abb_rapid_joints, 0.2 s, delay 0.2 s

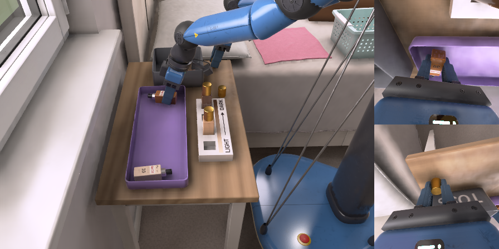R joints 19 -13 94 5 -67 -21, 388 -303 22, 26 0 -97, -1 100 0, 25. L joints -37 33 33 -10 -50 32, 550 -99 24, 30 -5 -95, 18 98 0, 29. Torso joints 740. Base. Camera 486 694 626, 1 -74 -67, -100 1 -2
T_ROB_R: MoveAbsJ [19.2,-12.8,94.1,5.4,-67.0,-21.4], vmax, fine, tool0;
T_ROB_R: g_MoveTo 24.6;
T_ROB_L: MoveAbsJ [-36.9,33.0,32.8,-10.3,-50.2,31.8], vmax, fine, tool0;
T_ROB_L: g_MoveTo 29.4;
Set_torso [740.3];
Set_base [0.0,0.0,0.0];

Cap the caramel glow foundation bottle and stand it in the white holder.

T_ROB_R: MoveAbsJ [17.9,-11.3,103.5,11.7,-83.0,-23.8], vmax, fine, tool0;
T_ROB_R: g_MoveTo 0.1;
T_ROB_L: MoveAbsJ [-36.3,22.2,55.2,-7.8,-53.6,23.7], vmax, fine, tool0;
T_ROB_L: g_MoveTo 0.8;
Set_base [0.0,0.1,0.0];
